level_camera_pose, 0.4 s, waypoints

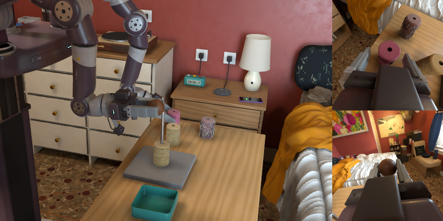R -9 444 992, 95 -11 -30, -30 0 -95, 47. L 47 718 1526, 82 56 6, 7 1 -100, 94. Base. Camera 776, 2 41 91, 100 -4 0
R498611498595489470470500405047 L512679631582556506507501400094 B500500500

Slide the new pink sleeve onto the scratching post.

R498611498595489470470500405037 L519683632582557506507500400094
